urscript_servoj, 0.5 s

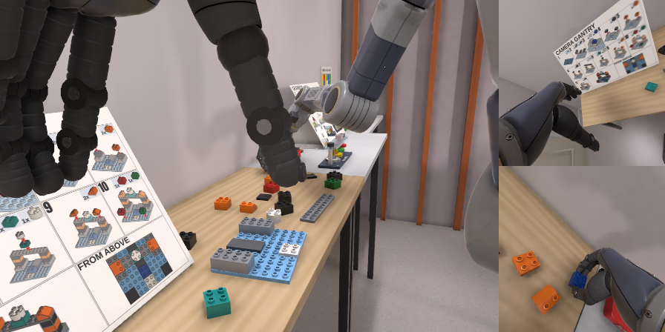R joints 29 30 47 65 13 -72 -71, 418 -546 22, 0 0 -100, 99 -11 0, 27, tips 15 24 124, 24 66 125, 6 67 125, -10 40 66, -22 39 59. L joints 37 14 -1 135 24 -115 -20, 349 310 260, 0 0 -100, -100 0 0, 96, tips 15 12 123, 21 -106 124, 4 -106 125, -13 -107 122, -28 -104 102. Torso joints 697. Base. Camera 276 452 296, 21 -94 -26, -98 -20 -5
servoj([0.5010, 0.5231, 0.8244, 1.1280, 0.2323, -1.2534, -1.2399]) # right
rq_move(182) # right
set_thumb([0.015, 0.024, 0.124]) # right
set_index([0.024, 0.066, 0.125]) # right
set_middle([0.006, 0.067, 0.125]) # right
set_ring([-0.010, 0.040, 0.066]) # right
set_little([-0.022, 0.039, 0.059]) # right
servoj([0.6538, 0.2419, -0.0111, 2.3495, 0.4138, -2.0137, -0.3516]) # left
rq_move(0) # left
set_thumb([0.015, 0.012, 0.123]) # left
set_index([0.021, -0.106, 0.124]) # left
set_middle([0.004, -0.106, 0.125]) # left
set_ring([-0.013, -0.107, 0.122]) # left
set_little([-0.028, -0.104, 0.102]) # left
set_torso([0.697])
set_base([0.000, 0.000, 0.0000])

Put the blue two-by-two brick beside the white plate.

servoj([0.4491, 0.5378, 0.8394, 1.2987, 0.2134, -1.4175, -1.1965]) # right
rq_move(227) # right
set_thumb([0.019, 0.060, 0.111]) # right
set_index([0.021, 0.048, 0.119]) # right
set_middle([0.005, 0.050, 0.118]) # right
set_ring([-0.010, 0.040, 0.060]) # right
set_little([-0.021, 0.040, 0.054]) # right
servoj([0.6543, 0.2435, -0.0106, 2.3495, 0.4148, -2.0154, -0.3513]) # left
set_base([0.000, 0.000, 0.0001])
